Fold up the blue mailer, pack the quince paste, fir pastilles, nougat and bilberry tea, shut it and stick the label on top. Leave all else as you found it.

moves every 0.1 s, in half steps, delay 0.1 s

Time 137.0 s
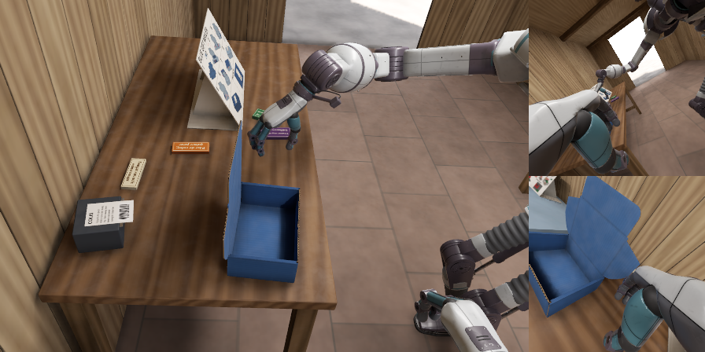C542 R517690490497600499405497470069t521513653i529603654m506603654e618667582 L583671336497593537518537409054t521479654i530405655m506405655e695616282

R495500516503538500500
R494500515503538500500e490502487
R493500510501536502500e487500482
R492498509501536502500
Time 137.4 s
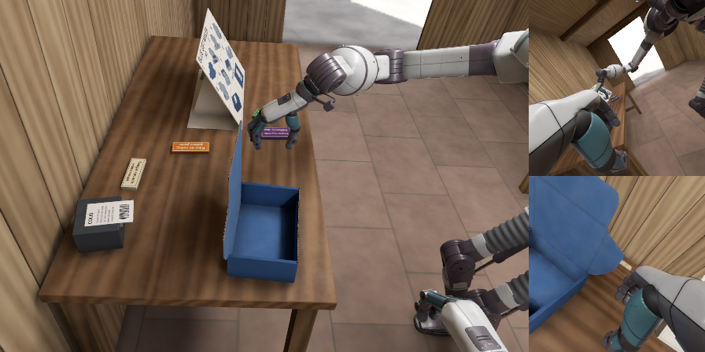C542 R516689494497600499400497499069t521513653i529603654m506603654e617668580 L583671336497593537518537409054t521479654i530405655m506405655e695616282

R490502507502536499500
R488500504502536499500
R485500504503538500500
R486502501503538500500
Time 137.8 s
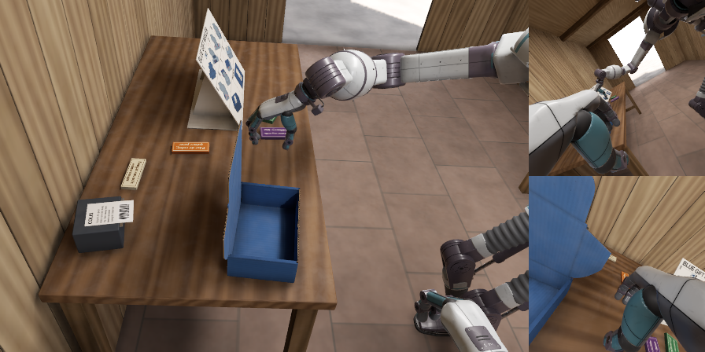C542 R514689496497600500404497526070t521513653i529603654m506603654e614670574 L583671336497593537518537409054t521479654i530405655m506405655e695615282

R486502501502536499500
R486502501502536499500e473498460
R486500501503536500500
R486500501503538500500
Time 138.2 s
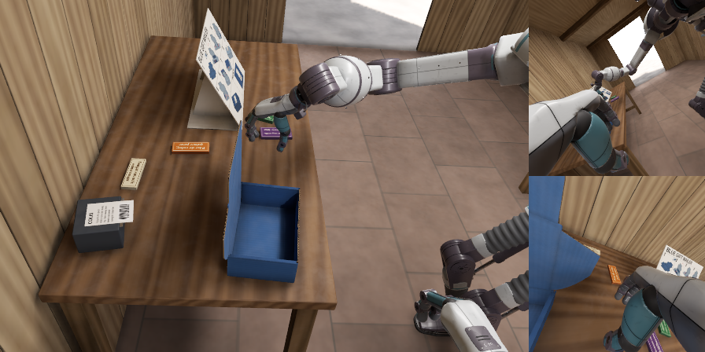C542 R510690496497600501415497552070t521513653i529603654m506603654e609671566 L583671336497593537518537409054t521479654i530405655m506405655e695615282

R486502501502538499500
R484500499502536499500
R486500501502536499500e473494458
R486500501503534500500e469468476
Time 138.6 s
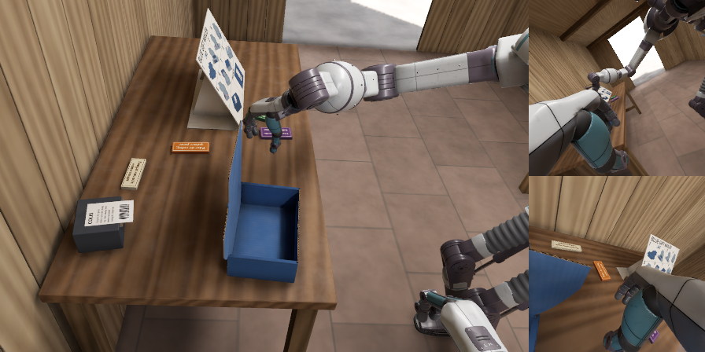C542 R507690497498600502433497574070t521513653i529603654m506603654e603671557 L583671336497593537518537409054t521479654i530405655m506405655e695615282

R491500502503520500500e478464494
Re490480500
hold
R500500500500500500500
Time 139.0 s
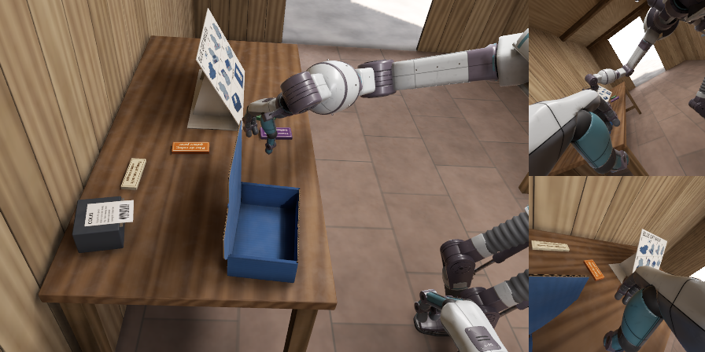C542 R506690497498600503443496582070t521513653i529603654m506603654e599666554 L583671336497593537518537409054t521479654i530405655m506405655e695615282

hold
B507496500
B518490500
B530484500
B540478500
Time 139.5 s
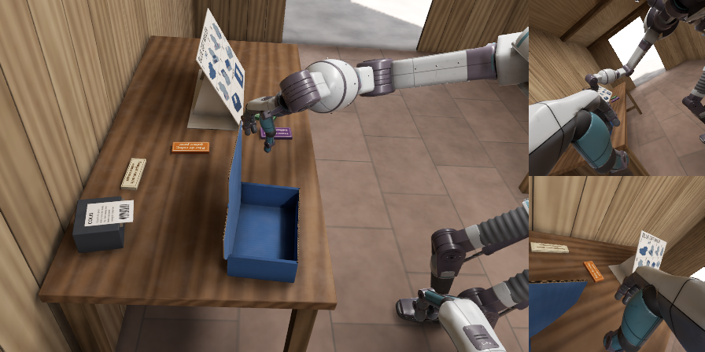C542 R504688498497600503443495582070t521513653i529603654m506603654e596666556 L581671337496593537518537409054t521479654i530405655m506405655e692615284

B548473500
B552471500
B553470500
B551472500
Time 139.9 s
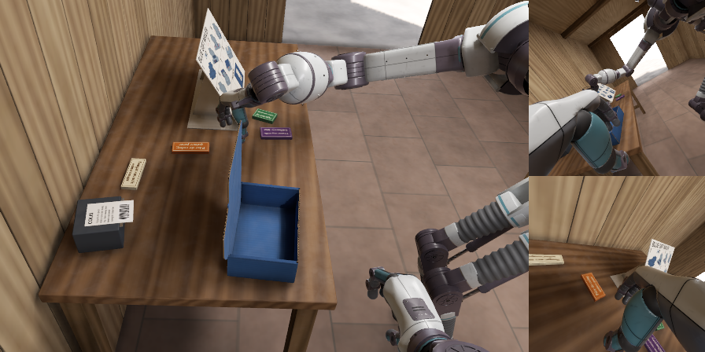C542 R483690510498600503443496582070t521513653i529603654m506603654e576666566 L560671349497593537518537409054t521479654i530405655m506405655e672615295

B545475500
B536480500
B526486500
B514492500
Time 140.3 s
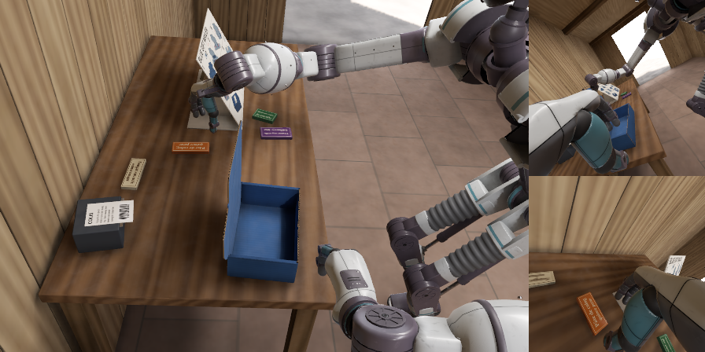C542 R462691521498600503443497582070t521513653i529603654m506603654e556666577 L539672360497593537518537409054t521479654i530405655m506405655e652616306

hold
hold
hold
hold
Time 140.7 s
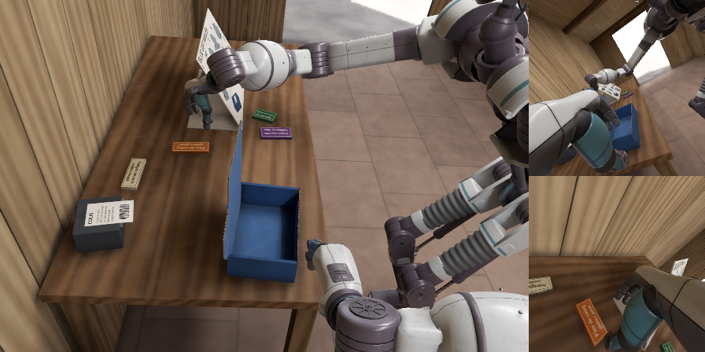C542 R459690522498600503443496582070t521513653i529603654m506603654e553666579 L537671362497593537518537409054t521479654i530405655m506405655e648615308

hold
hold
hold
hold
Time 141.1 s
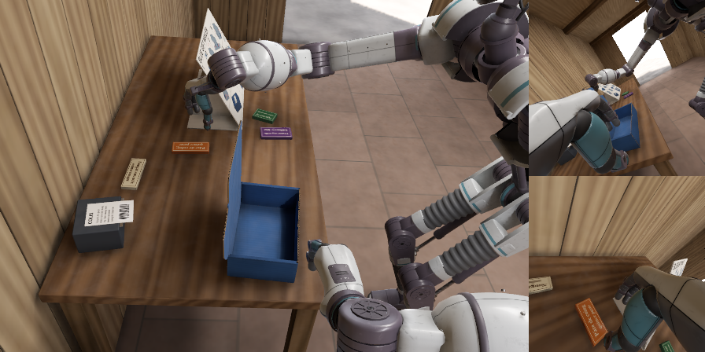C542 R459690523498600503443496582070t521513653i529603654m506603654e553666579 L536671362497593537518537409054t521479654i530405655m506405655e648615308

R492512499500516500500e483466500
R482528499500530500500e468434497
R477532502500536500500e465430486
R478530501500538500500e468440477
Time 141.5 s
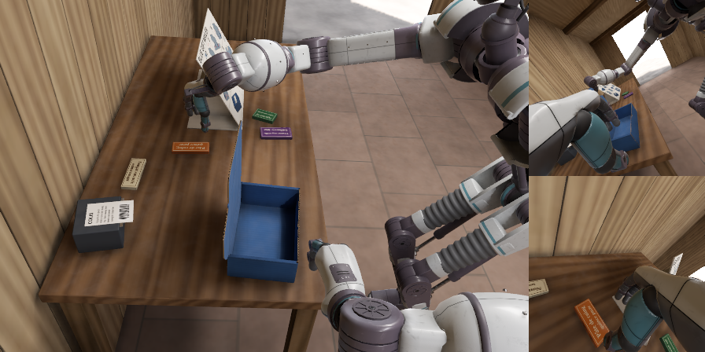C542 R457693522498600503452496588070t521513653i529603654m506603654e549660579 L537671362497593537518537409054t521479654i530405655m506405655e648616308

R481530502500538500500e469448468
R481530502500536500500e474464462
R480536500500534500500e481486454
R483548500500530500500e486502455
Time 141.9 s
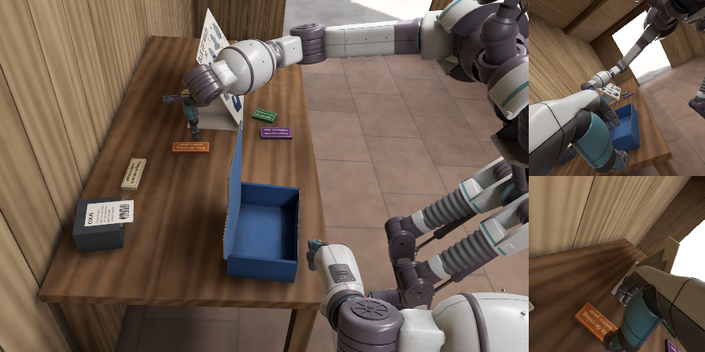C542 R453700523499600504479496598070t521513653i529603654m506603654e543649572 L537671362497593537518537409054t521479654i530405655m506405655e648615308

R490562500500518500500e496516468
R496566501e502526483
R500552500
R500534500
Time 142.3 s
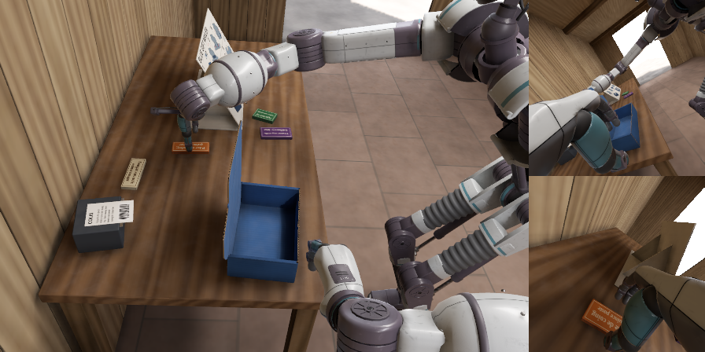C542 R450712523500600504494496600070t521513653i529603654m506603654e541652565 L537671361497593537518537409054t521479654i530405655m506405655e648615308

R500522500
R502524499
hold
R500510500t501499500
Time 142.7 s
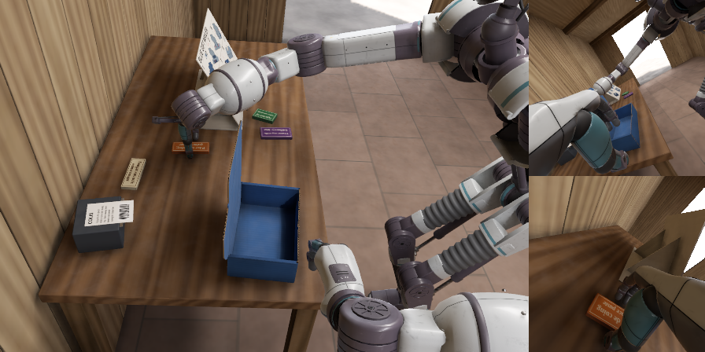C542 R450718523500600504493496600069t520514653i529603654m506603654e542655564 L537671362497593537518537409054t521479654i530405655m506405655e648616308

Rt501498500
hold
R500508500
R500504500t502498501
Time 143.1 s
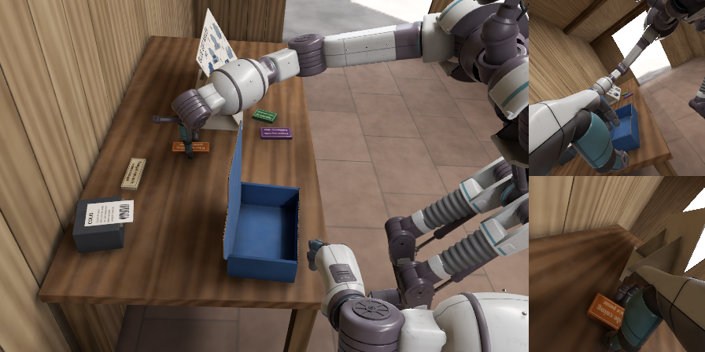C542 R450718523499600503493497600069t520514653i529603654m506603654e542655564 L537671362497593537518537409054t521479654i530405655m506405655e648616308

R500502500t501502500i500498500m500499500
Rt501506500i500494500m500495500
Rt501509500i500491500m500492500
R500502500t501512500i500489500m500490500
Rt500511500i500489500m500489500
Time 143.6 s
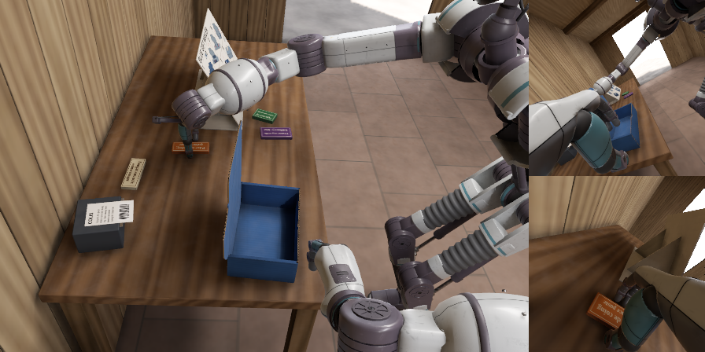C542 R450718522500600503493497600058t521518653i529596654m506597654e542655564 L537671361497593537518537409054t521479654i530405655m506405655e648616308

Rt500510500i500491500m500489500
Rt500497500i500502500m500496500
Rt500505499i500497499m500500499
Rt501520496i500489497m500497498
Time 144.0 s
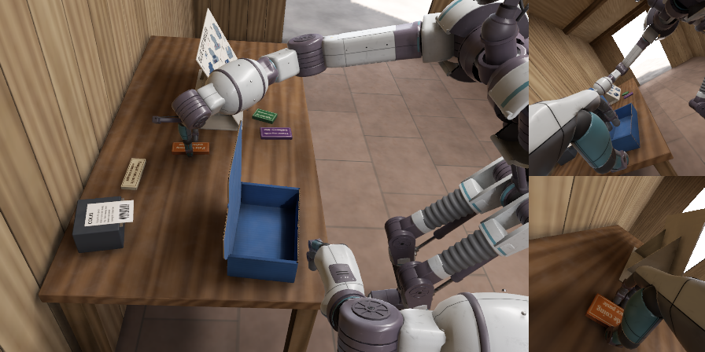C542 R450718523499600503493497600048t521521653i529590654m506589655e542655564 L537671362497593537518537409054t521479654i530405655m506405655e648616308

Rt503533492i500480495m500492497
R500500500t503534491i500479495m501490497
R500488500t503534491i500477495m501488497
R500470500i500477494
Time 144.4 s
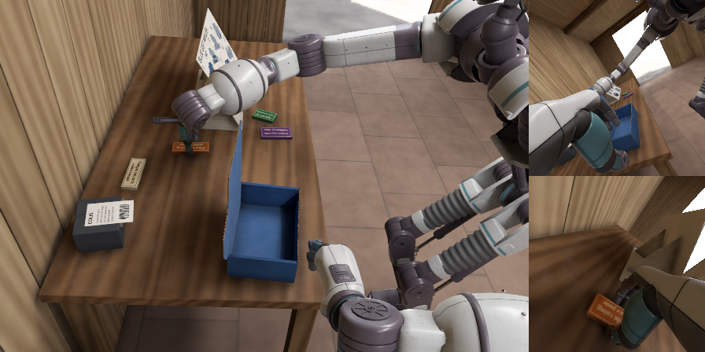C542 R451718523500600504493496600044t521525653i530589654m506590654e542655564 L537671361497593537518537409054t521479654i530405655m506405655e648616308

R498442501e494472509
R501420502e491454514
R504410499500498500500e487430522
R515416496499494498500e488418531
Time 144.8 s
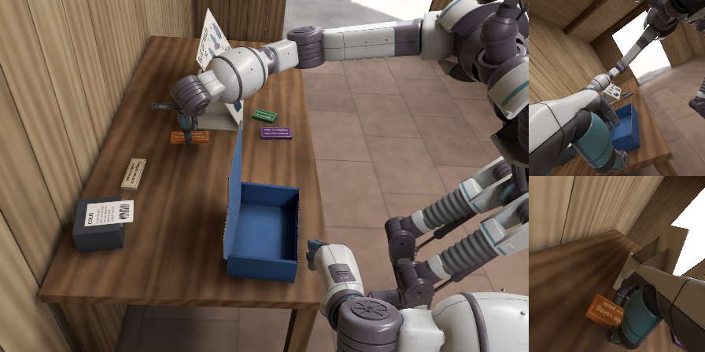C542 R451704523499600504493496600044t521525653i530588654m506589654e541649566 L537671362497593537518537409054t521479654i530405655m506405655e648615308

R543436490499482498500e501430552
R572458483499472498500e513436568
R590480480500466497500e517428570
R593488480500464497500e517416562
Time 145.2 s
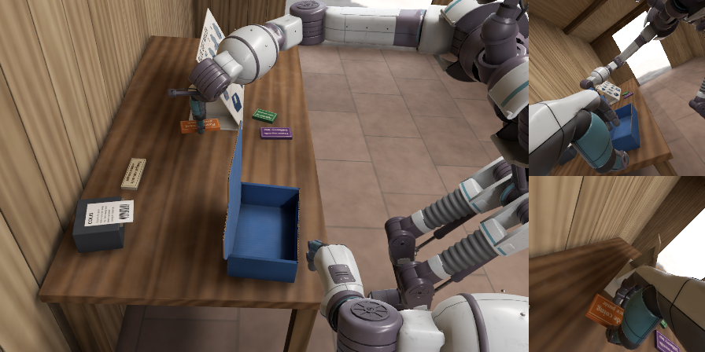C542 R462692520498600504478496597044t521525653i530588654m506589654e541634577 L537671362497593537518537409054t521479654i530405655m506405655e648615308

R593494478499462496500t504535491i499478494e517410552
R593494478498462497500e519412546
R593494478498464497500e521438542
R594494479499464496500e523470540
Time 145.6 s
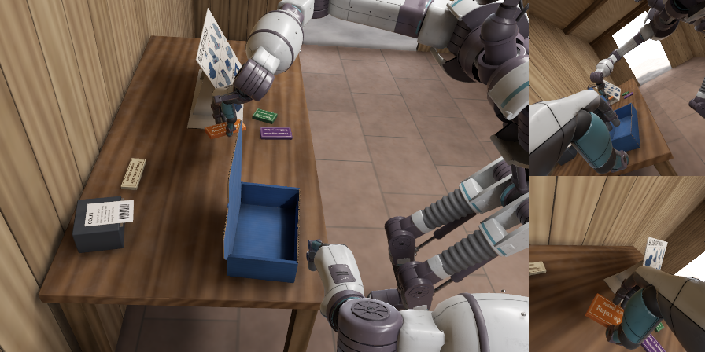C542 R481691515496600504451495587044t521525653i530588654m506589654e545615588 L537671361497593537518537409054t521479654i530405655m506405655e648616308

R594496479499462496500e522486536
R590496477499462496500e521490534
R590496473498464497500e518492527
R586494465499464498500e512492519
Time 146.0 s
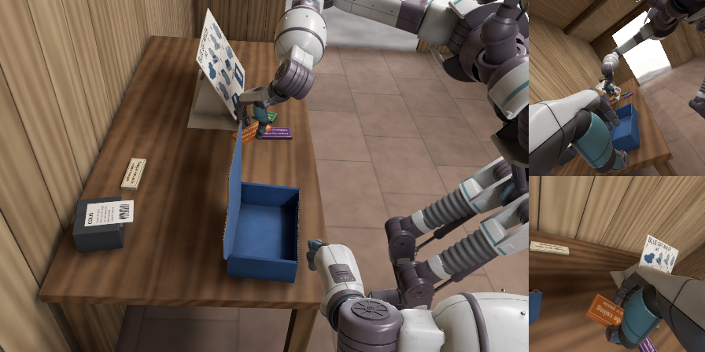C542 R502690510497600503429496570044t521525653i530588654m506589654e549610596 L537671362497593537518537409054t521479654i530405655m506405655e648616308

R581496454499462498500e503496500
R570498440500462497500e491496484
R552496419500466500500e474492455
R535500404500470500500e462498433
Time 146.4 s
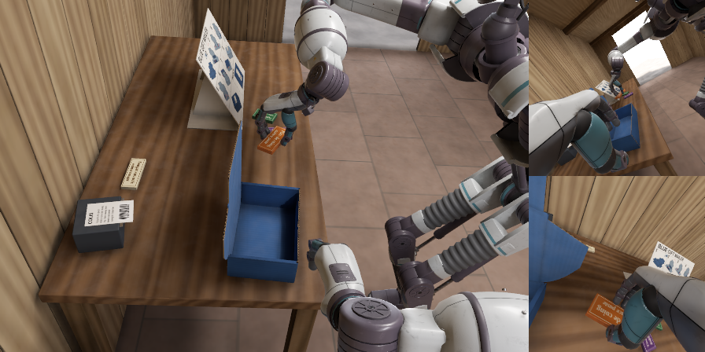C542 R518689499496600502412495548044t521525653i530588654m506589654e550609597 L537671362497593537518537409054t521479654i530405655m506405655e648615308

R516500395500474500500e459502418
R500498393500480500500e459500416
R492500393500482500500e462500413
R491500394498484501500e468504414
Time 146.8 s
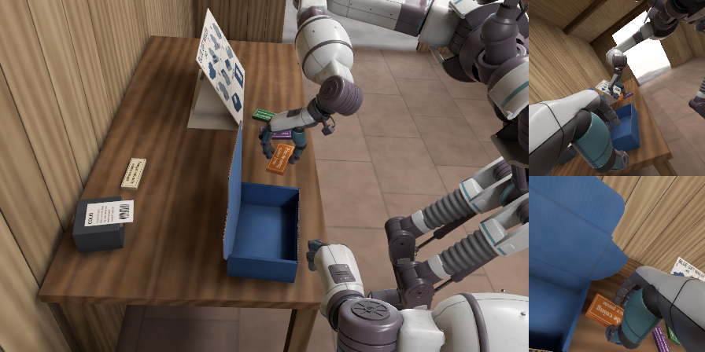C542 R520689476495600502405495532044t521525653i530588654m506589654e541608580 L537671361497593537518537409054t521479654i530405655m506405655e648616308

R491500394498484501500t505534491e472506413
R488500394498484501500e476504415
R488502394498484501500e480504417
R488500394500484503500e484518415
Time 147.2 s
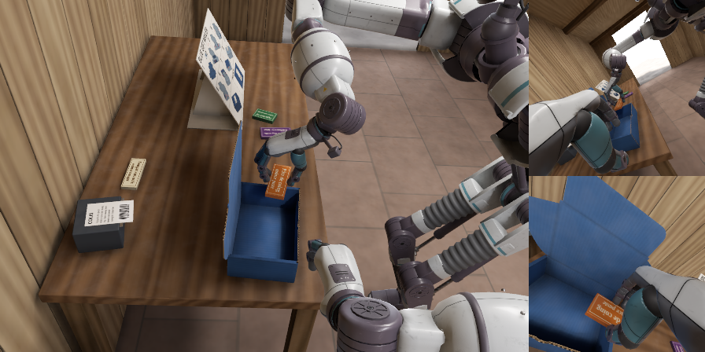C542 R518689453495600502402494520044t522525653i530588654m506589654e534609560 L537671362497593537518537409054t521479654i530405655m506405655e648615308

R491500394500482503500
R491500402498484501500
R493498440497490502500
hold
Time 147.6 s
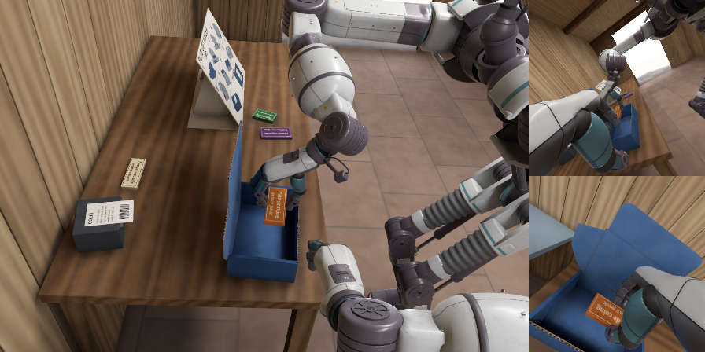C542 R516689431494600502401494508044t523525653i530588654m506589654e531613542 L537671361497593537518537409054t521479654i530405655m506405655e648616308

R498498501
hold
R498504501
R496532501e500514497
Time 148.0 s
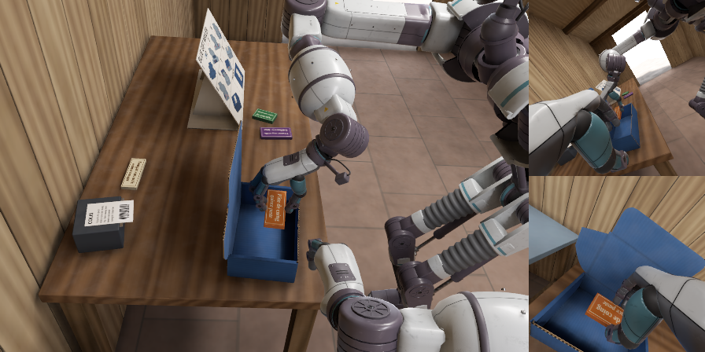C542 R516689430493600500401493508044t523525653i530588654m506589654e531613540 L537671362497593537518537409054t521479654i530405655m506405655e648616308

R493562500e500528493
R490576500500502497500e500540493
R490574500e501546494
R493566500e502540496
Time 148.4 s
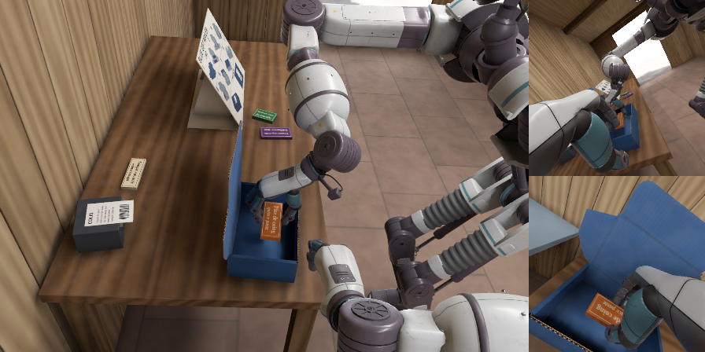C542 R514702430494600501401494508044t523525653i530588654m506589654e531619539 L537671361497593537518537409054t521479654i530405655m506405655e648616308

R496560501499500498500e502534496
R497544500t502534491
R497528500
R500520500499500498500
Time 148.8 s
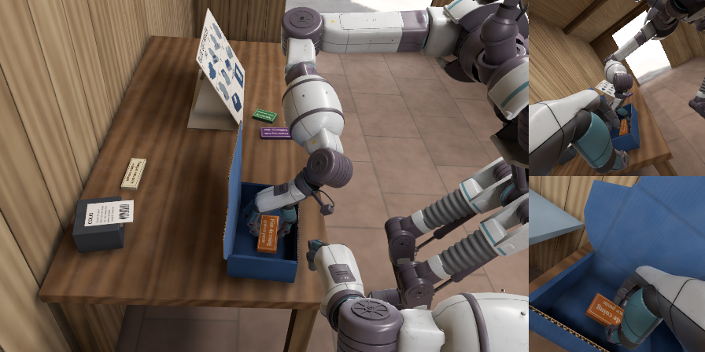C542 R513714430495600501400495509044t522525653i530588654m506589654e532627538 L537671362497593537518537409054t521479654i530405655m506405655e648616308

R501520502t502526494i500483496m500491498
R498512501t501509499i500494499m500497499
Rt500497500i500505501m500501500
Rt500496500i500506501m500502500
